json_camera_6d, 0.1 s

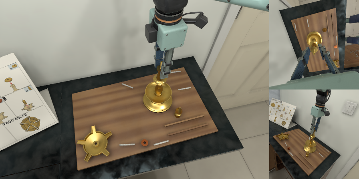R 85 -70 566, 4 54 84, 29 80 -53, 38. Base. Camera 657, -5 -55 -83
{"arm": {"position": [0.085, -0.070, 0.566], "rotation": [0.957, -0.263, 0.119, 0.285, 0.799, -0.530], "gripper": 0.038}, "base": [0.000, 0.000, 0.000]}

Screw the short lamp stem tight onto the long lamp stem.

{"arm": {"position": [0.085, -0.071, 0.566], "rotation": [0.889, -0.403, 0.215, 0.455, 0.737, -0.499], "gripper": 0.013}, "base": [0.000, 0.000, 0.000]}
